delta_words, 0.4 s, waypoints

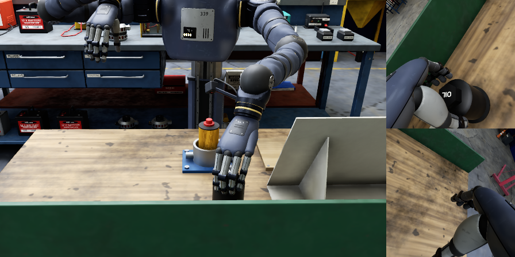R -242 261 1056, 0 100 0, -21 0 -98, 96, tips 15 -12 123, 21 106 124, 4 106 125, -13 107 122, -28 104 102. L 81 445 680, 0 100 0, 46 0 89, 75, tips 15 -2 125, 21 -92 126, 4 -93 125, -13 -92 121, -27 -91 108. Camera 551, 0 43 90, 100 -1 0

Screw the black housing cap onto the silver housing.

R right 0 L down 21 near 1 tipaway 0 close 24t500491499i500506499m500507500r500509500l500506500
